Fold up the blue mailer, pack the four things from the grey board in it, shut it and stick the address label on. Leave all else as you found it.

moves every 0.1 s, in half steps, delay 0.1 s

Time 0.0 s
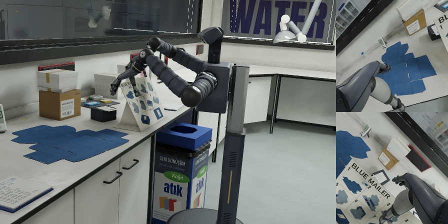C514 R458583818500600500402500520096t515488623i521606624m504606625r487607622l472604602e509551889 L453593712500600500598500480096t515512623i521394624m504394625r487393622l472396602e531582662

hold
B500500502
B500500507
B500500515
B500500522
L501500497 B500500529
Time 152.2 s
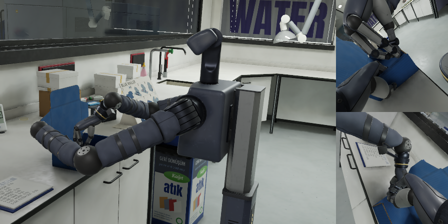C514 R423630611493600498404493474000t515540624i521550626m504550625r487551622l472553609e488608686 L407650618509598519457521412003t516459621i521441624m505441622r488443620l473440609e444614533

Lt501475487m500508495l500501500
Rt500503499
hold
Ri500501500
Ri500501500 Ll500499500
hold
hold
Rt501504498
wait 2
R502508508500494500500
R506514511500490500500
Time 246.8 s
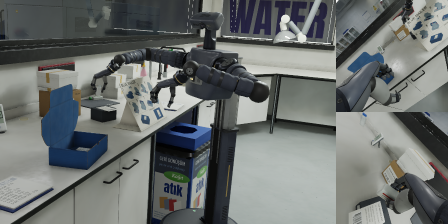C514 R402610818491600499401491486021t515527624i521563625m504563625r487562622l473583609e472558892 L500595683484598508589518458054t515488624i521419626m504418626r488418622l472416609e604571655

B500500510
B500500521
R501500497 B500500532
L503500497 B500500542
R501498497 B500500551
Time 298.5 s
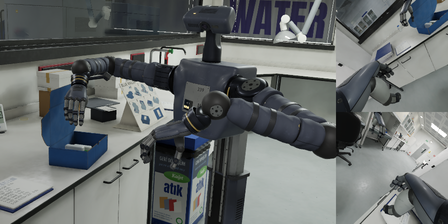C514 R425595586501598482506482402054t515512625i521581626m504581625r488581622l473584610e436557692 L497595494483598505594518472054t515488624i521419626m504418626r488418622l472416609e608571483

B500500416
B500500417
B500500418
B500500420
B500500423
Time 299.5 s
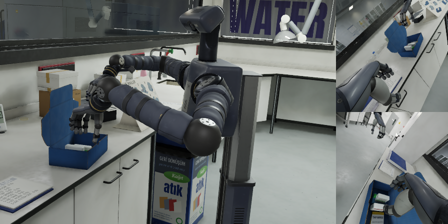C514 R432595662491598485450482415054t515512625i521581626m504581625r488581622l473584610e501557744 L440595545489598514563518424054t515488624i521419626m504418626r488418622l472416609e526571475

B499500448
L501500497 B500500453
L501500497 B501500458
R497500499 B500500463
R497500499 B500500470
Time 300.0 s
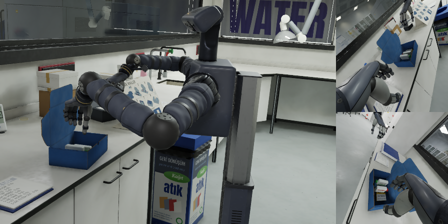C514 R443595682488598486437482425054t515512625i521581626m504581625r488581622l473584610e527557752 L431595565491598515549518414054t515488624i521419626m504418626r488418622l472416609e500571483

B500500476
B500500482
R499500496 L501500496 B500500488
hold
R499500498 L499500498
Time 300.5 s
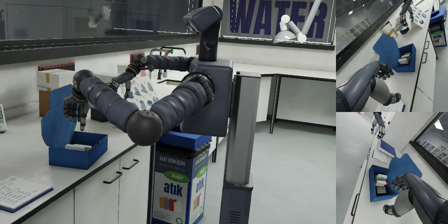C514 R449595691487598487430482430054t515512625i521581626m504581625r488581622l473584610e539557754 L427595576493598516541518411054t515488624i521419626m504418626r488418622l472416609e489571488

hold
hold
hold
R500502500 L500502500
R500514500e500514500 L500514500e500514500
R500530500e500532500 L500530500e500532500
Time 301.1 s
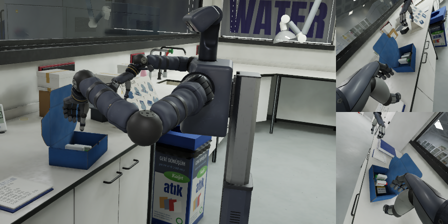C514 R448596691487598487430482430054t515512625i521581626m504581625r488581622l473584610e539557754 L427595576493598516541518411054t515488624i521419626m504418626r488418622l472416609e489571488

R500544500e500542500 L500544500e500542500
R500552500e500544500 L500552500e502544499
R500550500e500544500 L500550500e502542499
R500542500e500540500 L500540500e500540500
R500536500e500538500 L500536500e500538500
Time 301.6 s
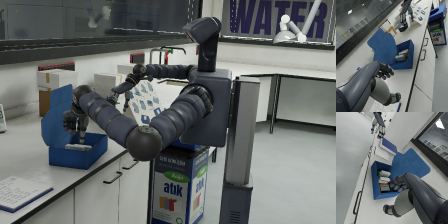C514 R448608691487598488430482430054t515512625i521581626m504581625r488581622l473584610e539568754 L427608576493598516541518411054t515488624i521419626m504418626r488418622l472416609e489581487

R500530500e500536500 L502532499e500536500
R500518500e500528500 L500518500e496530501
hold
L501500502
hold
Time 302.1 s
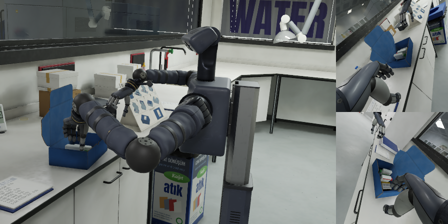C514 R448613691487598487430482430054t515512625i521581626m504581625r488581622l473584610e539575754 L427613576493598516541518411054t515488624i521419626m504418626r488418622l472416609e489590488

hold
L499502498
hold
Re498514501 Le502500499
Re499520503
Re498522501 Le500504500
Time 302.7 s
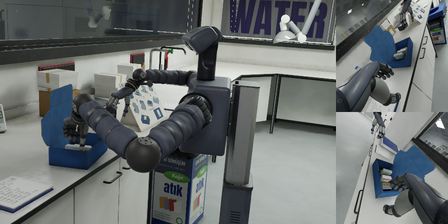C514 R448613691487598487430482430054t515512625i521581626m504581625r488581622l473584610e539576754 L427613576493598516541518411054t515488624i521419626m504418626r488418622l472416609e489589488

Re497522499 Le500502500
Re497520499 L500498500
Re497520499 Le500504500
Re497524499 Le500494500
Re495522497
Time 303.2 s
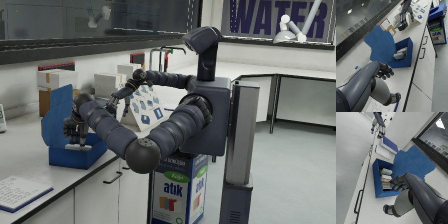C514 R448614691487598487430482430054t515512625i521581626m504581625r488581622l473584610e538582754 L427613576493598516541518411054t515488624i521419626m504418626r488418622l472416609e489590488

Re492526496
Re494532495
Re494530495
Re492528494
Re491538492
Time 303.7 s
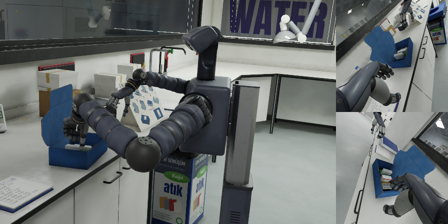C514 R448614691487598487430482430054t515512625i521581626m504581625r488581622l473584610e537590753 L427613576493598516541518411054t515488624i521419626m504418626r488418622l472416609e489589488

Re491544490
Re488548487
Re485546486
hold
hold
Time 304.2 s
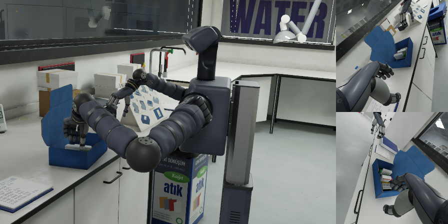C514 R448614691487598487430482430054t515512625i521581626m504581625r488581622l473584610e534601750 L427613576493598516541518411054t515488624i521419626m504418626r488418622l472416609e489589488

hold
hold
R473498507499480523500t500494500i500506500m500506500r500506500l500506499 L476498531509520522500t500506500i500494500m500494500r500494500l500494500
R444496516498460547500t500486500i500514500m500514500r500515500l500509498 L452498561518540545500t500514500i500485500m500486500r500485500l500490498
R431498520497454556500t500486500i500514500m500514500l500509498 L441500573523546552500t500514500m500487500r500486500l500491498
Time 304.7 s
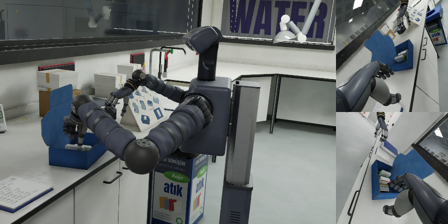C514 R444613691477596485441474424061t515509625i521585626m504585625r488585622l473588609e533603749 L423613580483596522529526408061t515491624i521415626m504415626r488415622l472411609e487591489

R429500521497456558500r500509499 L439500572523546552500l500494497
R431500520497456558500m500503500l500505498 L440498569521546552500t500503500
R431498520497454558500 L442498569521546554500
R429498521497454558500 L440500569523546553500
R427500521499456555500 L437502566522542550500
